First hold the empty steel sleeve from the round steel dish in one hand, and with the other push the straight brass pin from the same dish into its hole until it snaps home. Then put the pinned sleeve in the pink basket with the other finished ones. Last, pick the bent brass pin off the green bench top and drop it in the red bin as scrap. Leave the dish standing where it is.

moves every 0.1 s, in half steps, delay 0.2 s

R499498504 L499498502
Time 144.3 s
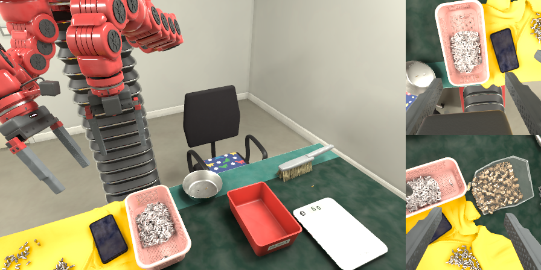C532 R432579340544588484492485401080e381542388 L450580365500600500407500464080e460516413

hold
L497496501499504502500
L493492497496508505500
L487486490494516510500
L483482484490522515500
L478476478486530518500e522502500
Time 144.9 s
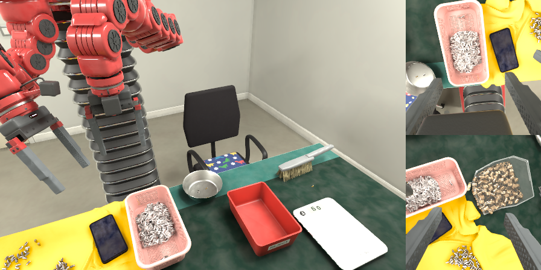C532 R432579340544588484492486401080e381542388 L449580365499600500406499465080e460516413

Re499500493 L474468473480538522500e526504500
Re500500496 L472458467475544525500e532504502
Re499500497 L469448464467552528500e538512502
Re499500497 L465436462460558536500e550520505
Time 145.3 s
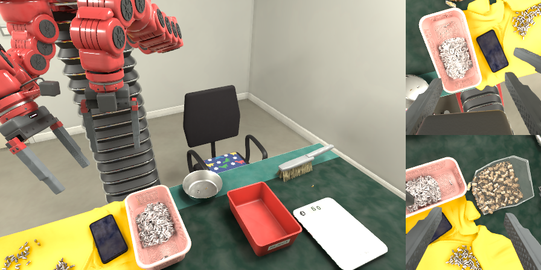C532 R432579340544588484492486401080e381543388 L446577361489599494403488480080e463517413

Re499500493 L459418468450560545500e563532510
Re498500495 L456396476444556555500e576540515
R501498503 L456380487442544563500e580552521
L466378493448526570500e578566520
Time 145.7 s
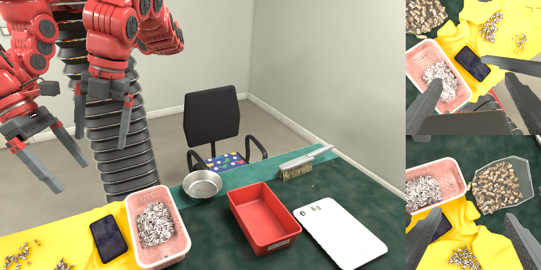C532 R432579340544588484492486401080e381542388 L441567355468593481406470514080e470519414

L480386492458504572500e565580520
L495406485471486572500e549598513
L510428480484474573500e535608514
L521446480494470573500e523616513
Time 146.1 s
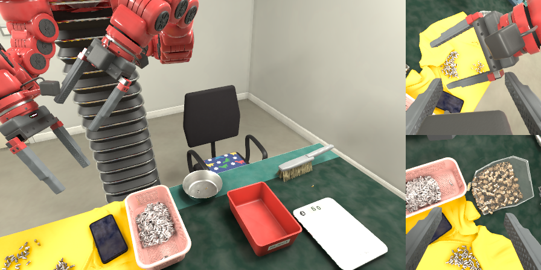C532 R432579340544588484492486401080e381542388 L435548353434567466426448543080e482528418

L527464485501468572500e512620520
L531478493504468571500e504624523
L533496504509470568500e493628534
Re500500496 L533512515511472565500e489632543
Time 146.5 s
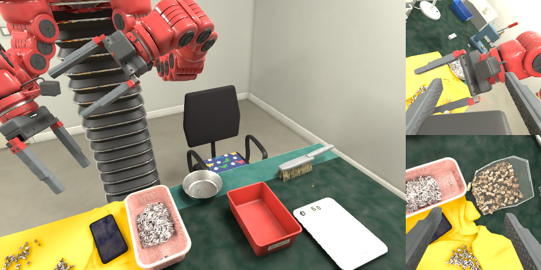C532 R432579340544588484492486401080e381542388 L437538349420535451445425537080e486545420

L540536523512472556500e488630551
L560572528509470538500e497626568
L595624532507462509500e509620592
L629672543506456474500e521608614
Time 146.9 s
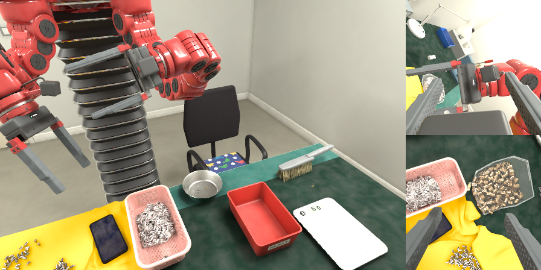C532 R432579340544588484492486401080e381542388 L443539351421510439469408525080e485566427

L650704556508454447500e527592627
L650714573512460432500e527576631
L634710590519468426500e519560630
L614704604524478423500e510548627
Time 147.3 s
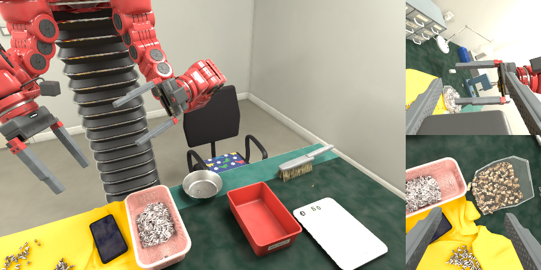C532 R432579340544588484492486401080e381542388 L461563356438516423460409514080e488584444

L593688613528486425500e502536619
L575674618532496426500e495526610
L559660621534502432500e492516600
L543642618534508436500
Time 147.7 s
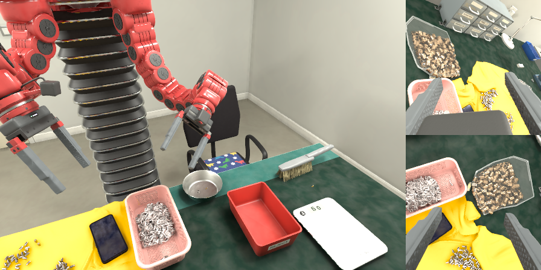C532 R432579340544588484492486401080e381542388 L481596371463544418425433497080e490593465

L531628616534514442500
L519608609533518451500
L511596601532518457500
L505580590530518462500
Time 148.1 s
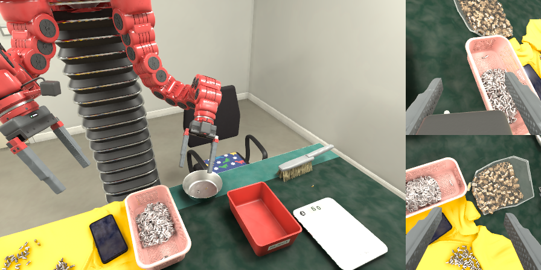C532 R432579340544588484492486401080e381542388 L490620390483568429406466491080e488596481

L501566578525518469500
L497554568521518474500
L497542555518514481500
L497528540514512486500
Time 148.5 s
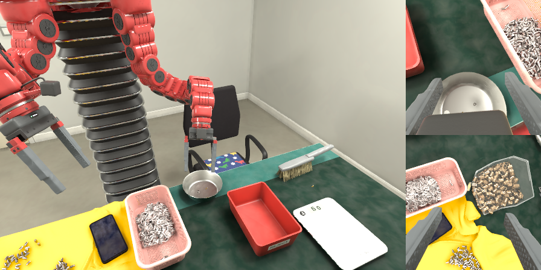C532 R432579340544588484492486401080e381542388 L491635405494581442401490497080e485595491

L496516526
L497508514504504495500
hold
hold
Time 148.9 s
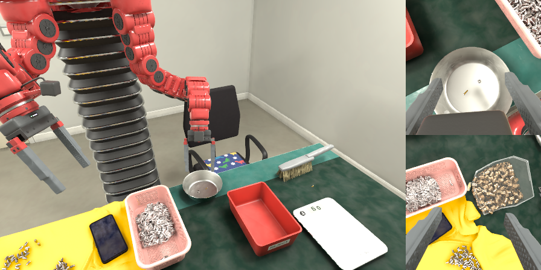C532 R432579340544588484492486401080e381542388 L491641413497586449400499504080e484595494

hold
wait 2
L497496501
L497494503
hold
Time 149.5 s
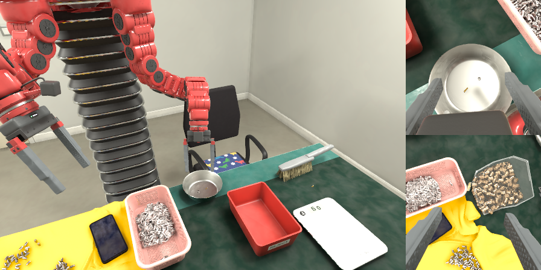C532 R432579340544588484492486401080e381542388 L491641413498587450400500504080e484595495

hold
hold
L498504499500500500495
L496512499500500500480
L495526496
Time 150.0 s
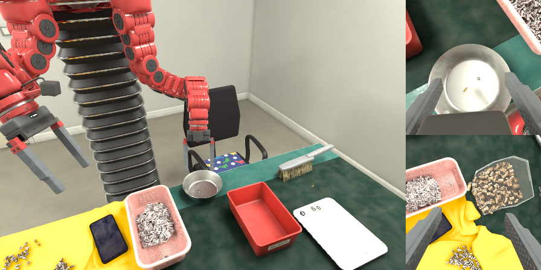C532 R432579340544588484492486401080e381542388 L491641413498587450400500504080e483595495

L494538493500500500475
L494554489
L493564486500500500477
L493564486
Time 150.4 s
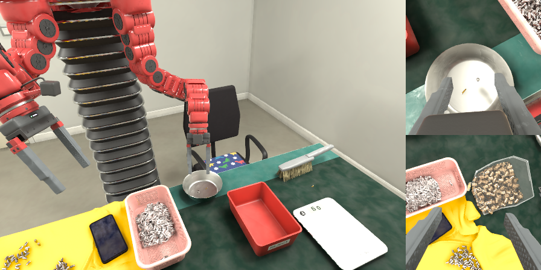C532 R432579340544588484492486401080e381542388 L490644412498587450400500504046e483596494

L492556488501500498494
L495542491
L496528494
L498514499
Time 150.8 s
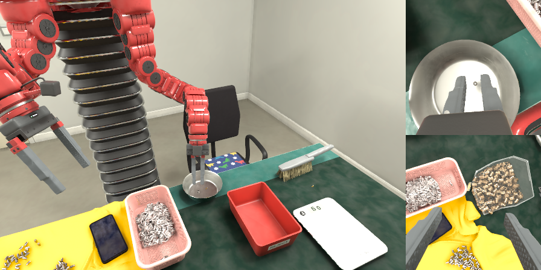C532 R432579340544588484492486401080e381542388 L489655410497587450400499505018e480601493

L497506501
hold
hold
hold
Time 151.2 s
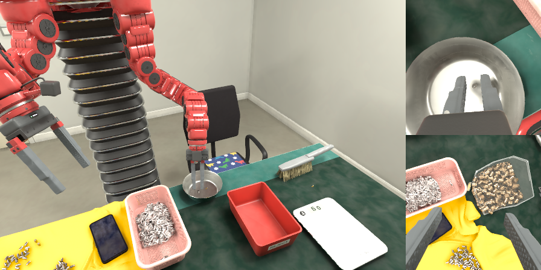C532 R432579340544588484492486401080e381542388 L489659409498587451400500504018e479602492

L499500502
L499504502
L499510502498500499500
L500514500
L500514500
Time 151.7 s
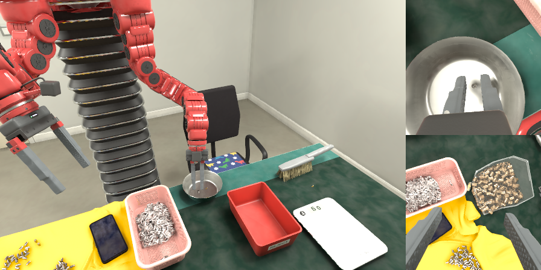C532 R432579340544588484492486401080e381542388 L489659409498587451400500504018e479603492

L502510501
hold
hold
hold
